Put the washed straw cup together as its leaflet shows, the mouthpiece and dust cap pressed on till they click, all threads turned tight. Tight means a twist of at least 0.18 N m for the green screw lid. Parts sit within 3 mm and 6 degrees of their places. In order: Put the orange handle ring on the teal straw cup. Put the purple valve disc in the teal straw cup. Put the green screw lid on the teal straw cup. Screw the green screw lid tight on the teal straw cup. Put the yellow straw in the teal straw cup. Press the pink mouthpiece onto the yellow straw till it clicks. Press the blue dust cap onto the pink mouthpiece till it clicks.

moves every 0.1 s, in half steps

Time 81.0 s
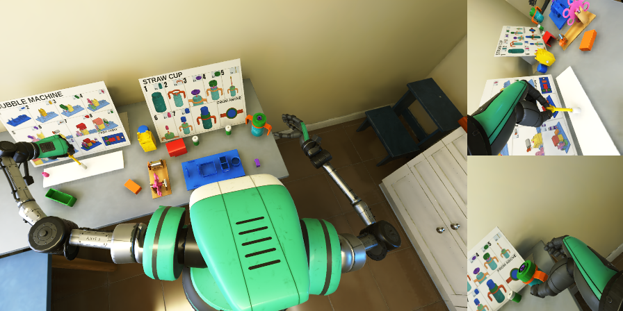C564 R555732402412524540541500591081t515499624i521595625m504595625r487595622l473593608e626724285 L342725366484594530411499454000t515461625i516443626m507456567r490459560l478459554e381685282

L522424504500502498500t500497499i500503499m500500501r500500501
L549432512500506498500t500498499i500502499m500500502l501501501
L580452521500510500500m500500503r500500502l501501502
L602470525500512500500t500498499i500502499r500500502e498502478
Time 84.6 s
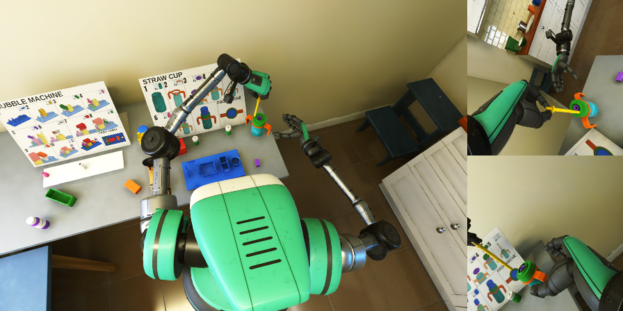C564 R555732402412524540541500591081t515499624i521595625m504595625r487595622l473593608e626724285 L530697411509595531403502523000t515461624i516443625m507456565r490457557l478459552e448680351

L519506506
hold
hold
hold
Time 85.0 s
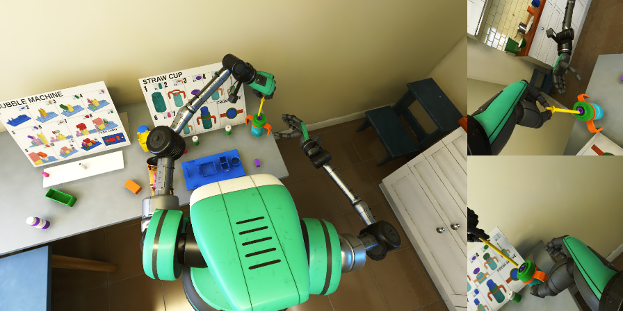C564 R555732402412524540541500591081t515499624i521595625m504595625r487595622l473593608e626724285 L532698412510595531403502524000t515461624i516443625m507456565r490457557l478459552e450680351

L496504500499500494500
L494510501497500488500
L494514501497500490500
L496516502499500494500
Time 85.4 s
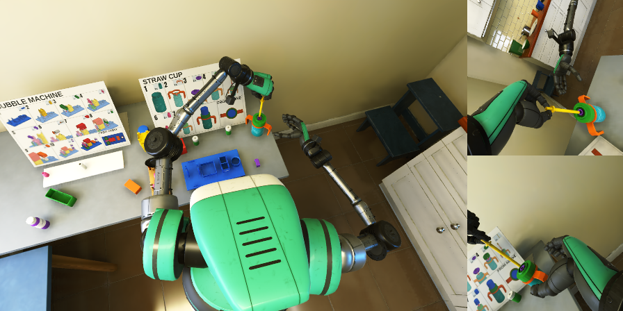C564 R555732402412524540541500591081t515499624i521595625m504595625r487595622l473593608e626724285 L532700412515594530403508524000t515461624i516443625m507456565r490457557l478459552e448683351

L500514500
L500514500
L500510498
hold
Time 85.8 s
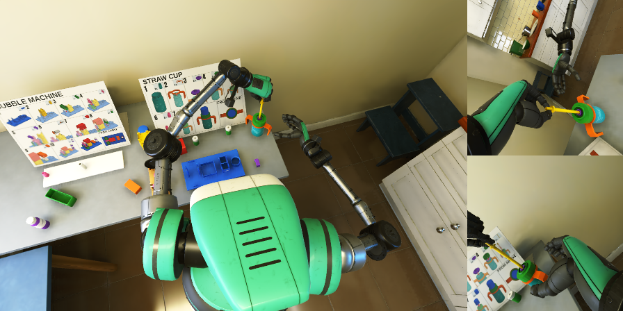C564 R555732402412524540541500591081t515499624i521595625m504595625r487595622l473593608e626724285 L532703412516594530403509524000t515461624i516443625m507456565r490457557l478459552e447685351

hold
L500498500
hold
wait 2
L500528498
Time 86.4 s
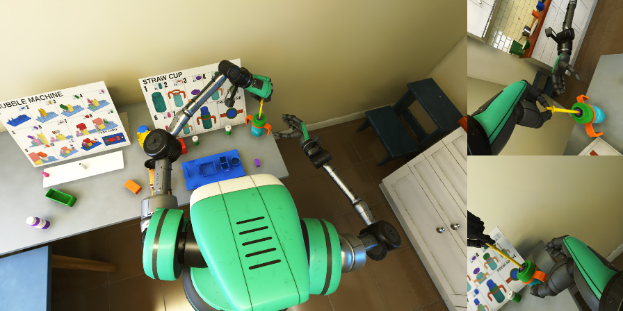C564 R555732402412524540541500591081t515499624i521595625m504595625r487595622l473593608e626724285 L532703412516594530403509524000t515461624i516443625m507456565r490457557l478459552e447685351

L500560498t502494498
L498588500
L498590500
L500580500e490534497
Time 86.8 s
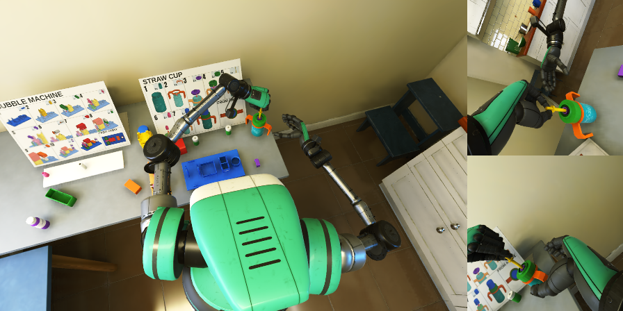C564 R555732402412524540541501591081t515499624i521595625m504595625r487595622l473593608e626724285 L532720412516594530403509524000t516461624i516443625m507456565r490457557l478459552e444694351

L500562498
L500542498
L500532498t500494498
L500514500
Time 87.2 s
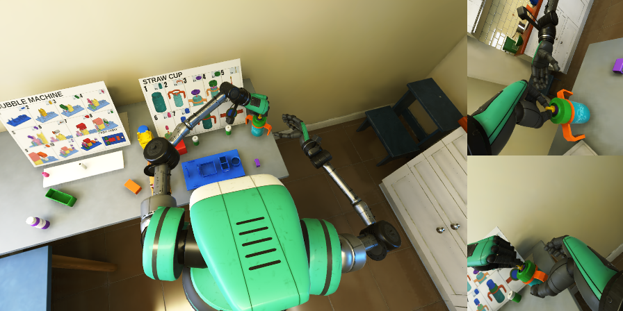C564 R555732402412524540541500591081t515499624i521595625m504595625r487595622l473593608e626724285 L532728412516594530403509524000t516461624i516443625m507456565r490457557l478459552e443698350

hold
hold
L500500500
hold
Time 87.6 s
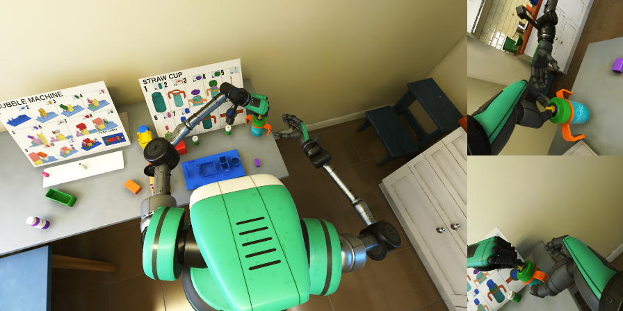C564 R555732402412524540541500591081t515499624i521595625m504595625r487595622l473593608e626724285 L532729412516594530403509524000t516461624i516443625m507456565r490457557l478459552e443698350

Lt500497499i500503499
Lt500501500i500500501
Li500499500
Lt500502500i500498500
Lt500502500i500498499
Lt500503500i499497500
Lt500507500i499494500m500501503r500500502l500501502
